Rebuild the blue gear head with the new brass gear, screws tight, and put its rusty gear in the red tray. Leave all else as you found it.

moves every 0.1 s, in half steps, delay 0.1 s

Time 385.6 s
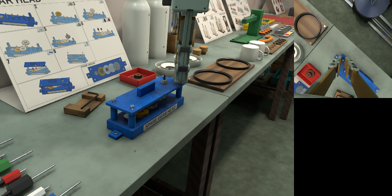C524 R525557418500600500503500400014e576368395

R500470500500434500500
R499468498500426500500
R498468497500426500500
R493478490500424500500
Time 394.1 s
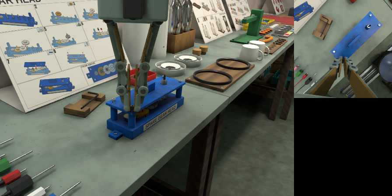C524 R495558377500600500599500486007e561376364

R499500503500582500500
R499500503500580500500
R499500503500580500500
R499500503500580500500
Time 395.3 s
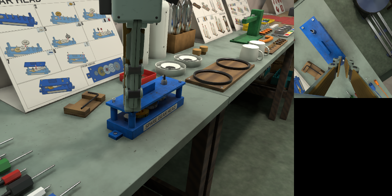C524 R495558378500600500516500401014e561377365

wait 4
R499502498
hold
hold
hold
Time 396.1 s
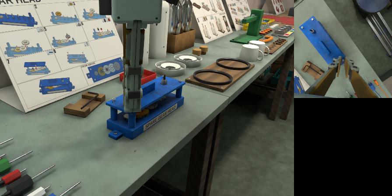C524 R494558377500600500516500401014e561377365

R500500500500466500500
R500500500500432500500
R500500500500418500500
R500500500500418500500
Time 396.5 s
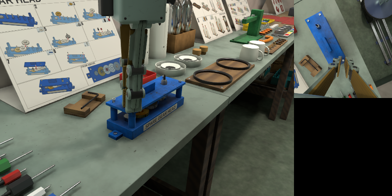C524 R494558377500600500546500411014e561377365

R500500500500420500500
R500500500500420500500
R500500500500420500500
R500500500500418500500
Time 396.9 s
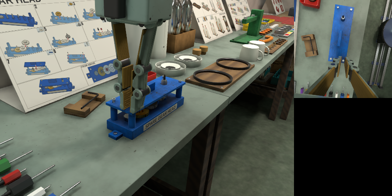C524 R494558377500600500589500454014e561377365

R500500500500418500500
R500500500500420500500
R500500500500420500500
R500500500500418500500
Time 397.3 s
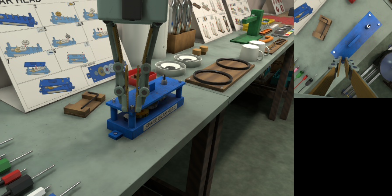C524 R494558377500600500599500514014e561377365

R500500500500418500500
R500500500500420500500
R501500502500420500500
R501500502500420500500
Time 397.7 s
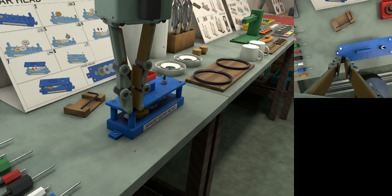C524 R494558377500600500573500569014e561377365

R500500500500420500500
R500500500500420500500
R500500500500420500500
R500500500500420500500
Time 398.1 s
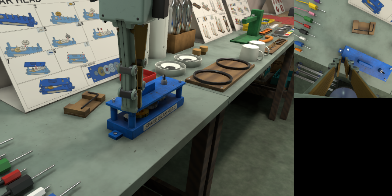C524 R494558378500600500520500598014e561377365

R500500500500420500500
R500500500500420500500
R500500500500418500500
R500500500500418500500
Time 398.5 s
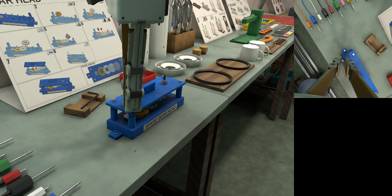C524 R494558378500600500460500591014e561377365

R500500500500420500500
R500500500500420500500
R500500500500420500500
R500500500500420500500
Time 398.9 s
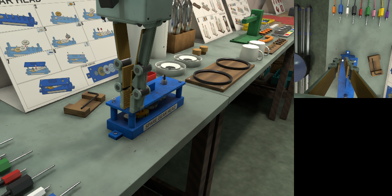C524 R494558377500600500414500551014e561377365

R500500500500420500500
R500500500500420500500
R500500500500418500500
R500500500500418500500
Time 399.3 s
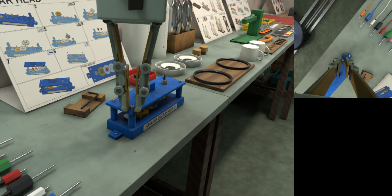C524 R494558378500600500400500493014e561377365

R500500500500420500500
R500500500500420500500
R500500500500420500500
R500500500500420500500
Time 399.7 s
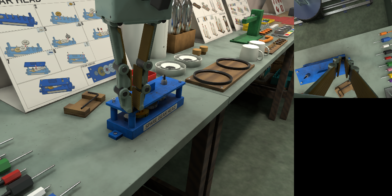C524 R495558378500600500423500437014e561377365

R500500500500440500500
R500500500500472500500
hold
R500500500498502501492
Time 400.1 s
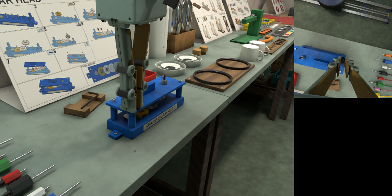C524 R495558377500600500450500414014e561377365

hold
hold
hold
hold
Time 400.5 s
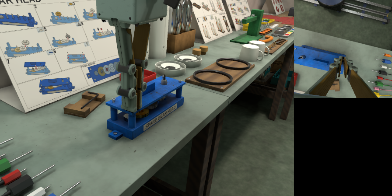C524 R494558377500600499449499414007e561377365

hold
R500500500502534499500
R500500500502568499500
R500500500500580500500
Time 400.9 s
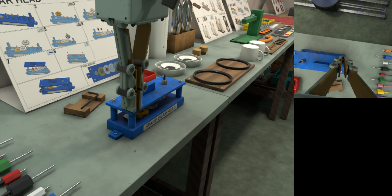C524 R494558377500600500429500430007e561377365

R500500500498580501500
R500500500500582500500
R500500500500582500500
R500500500500580500500
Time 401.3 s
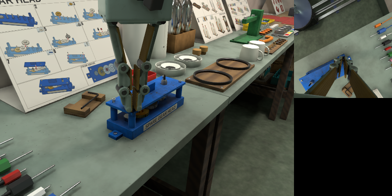C524 R495558378500600500401500483007e561377365

R500500500500580500500
R499500498500582500500
R499500498500582500500
R497500499500580500500
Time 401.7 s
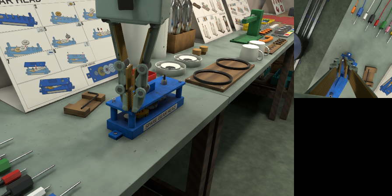C524 R495558377500600500410500543007e561377365

R497500499500580500500
R497500499498582501500
R497500499498582501500
R497500499500580500500
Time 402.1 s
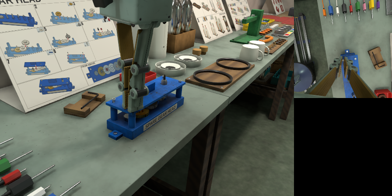C524 R495558377500600500452500588007e561377365

R497500499500580500500
R497500499501580502500
R496500501501580502500
R496498501498580501500
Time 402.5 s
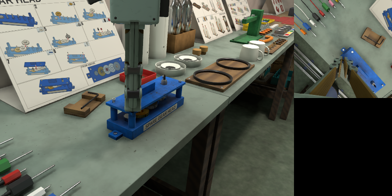C524 R495559377500600501510499599007e561377364

R497498502498580501500
R497498502501580502500
R497498502501582502500
R497498502498582501500
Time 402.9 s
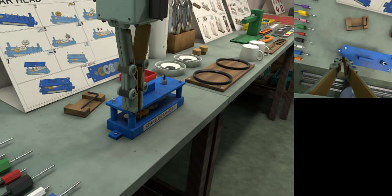C524 R495559377500600500566500575007e561377364

R497498502498580501500
R497498502501580502500
R497498502503580501500
R497498502500580500500
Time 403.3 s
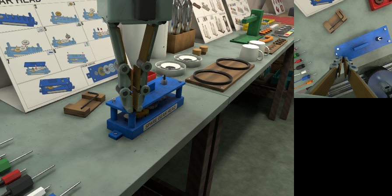C524 R495559377500600500597500524007e561377364

R499498503500580500500
R499498503501580502500
R499498503501582502500
R499498503500582500500
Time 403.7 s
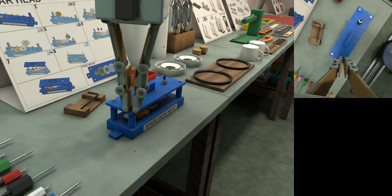C524 R495559377500600500593500463007e561377364

R499498503500580500500
R499498503500580500500
R499498503501582502500
R499498503500580500500
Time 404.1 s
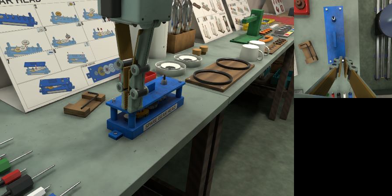C524 R495559377500600500555500416007e561377365

R499498503500580500507
R499498503500560500500
hold
R500500500502504499500
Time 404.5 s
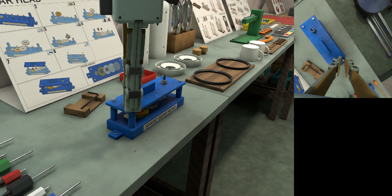C524 R494558378500600499516500401015e561377365

hold
hold
hold
R500500500500494500500
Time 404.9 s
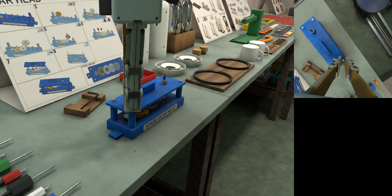C524 R494558377500600500516500401015e561377365

R500500500500466500500
R500500500500436500500
R500500500500422500500
R500500500500418500500
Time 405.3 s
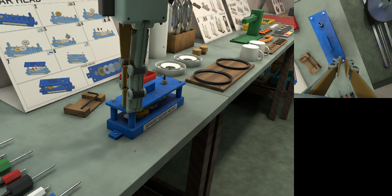C524 R494558377500600500553500415015e561377365

R500500500500418500500
R500500500500418500500
R500500500500420500500
R500500500500420500500
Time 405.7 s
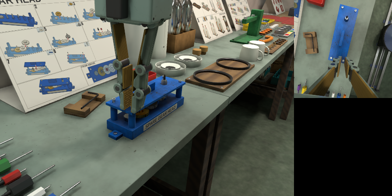C524 R494558377500600500592500462015e561377364

R500500500500420500500
R500500500500420500500
R500500500500420500500
R500500500500418500500
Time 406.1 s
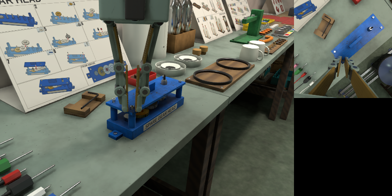C524 R494558377500600500598500522015e561377364

R500500500500420500500
R500500500500420500500
R500500500500420500500
R502500499500418500500
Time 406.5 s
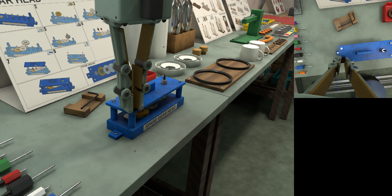C524 R494558377499600500567500574015e561377365

R502500499500418500500
R500500500500420500500
R500500500500420500500
R500500500502420499500
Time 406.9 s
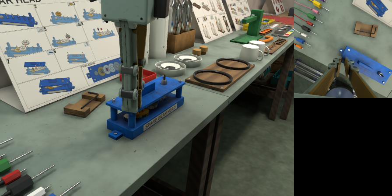C524 R494558377499600500512500599015e561377365

R500500500502418499500
R500500500500418500500
R500500500500420500500
R500500500500420500500
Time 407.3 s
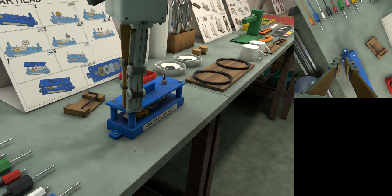C524 R495558377500600500453500588015e561377365

R500500500500420500500
R501500502500420500500
R500500500500418500500
R500500500500420500500
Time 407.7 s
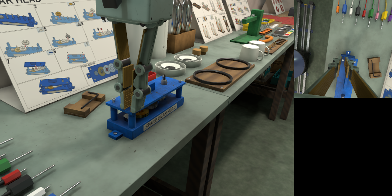C524 R495558377500600500411500545015e561377365

R500500500500420500500
R500500500500418500500
R500500500500418500500
R500500500500420500500
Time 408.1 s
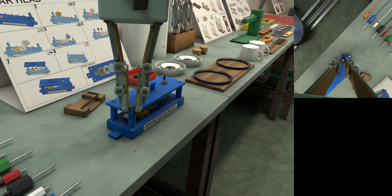C524 R495558377500600500401500485015e561377365

R500500500500420500500
R500500500500420500500
R500500500500420500500
R500500500500420500500
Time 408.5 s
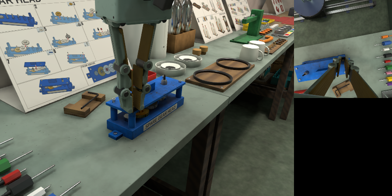C524 R495558377500600500428500431015e561377365

R500500500500440500500
R500500500500472500500
hold
R498500501500502500492
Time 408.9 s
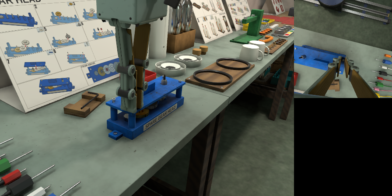C524 R495558377500600500450500414015e561377365

hold
R500500500
hold
hold
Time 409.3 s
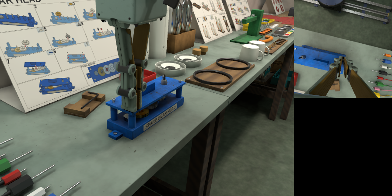C524 R494558377500600500449500414007e561377365

hold
R500500500500534500500
R500500500500568500500
R500500500500580500500
R500500500500582500500
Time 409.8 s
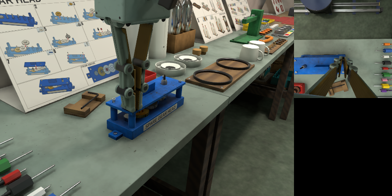C524 R494558377500600500419500441007e561377365

R500500500500582500500
R500500500500580500500
R500500500500580500500
R499500498500580500500
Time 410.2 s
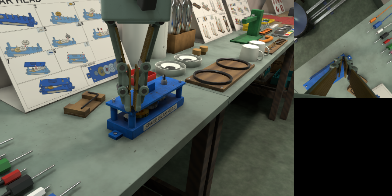C524 R495558378500600500400500499007e561377365

R499500498500580500500
R499500498500580500500
R497500499500580500500
R497500499498582501500
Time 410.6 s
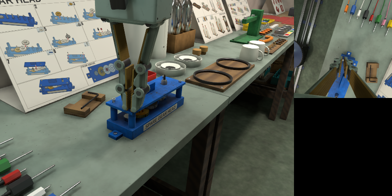C524 R495558377500600500417500556007e561377364

R497500499498582501500
R497500499498580501500
R497500499500580500500
R497500499500582500500
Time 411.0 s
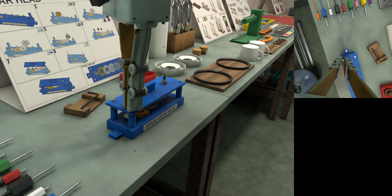C524 R495558377500600500465500594007e561377365

R497500499501582502500
R496500501501580502500
R496500501498580501500
R497500502498580501500
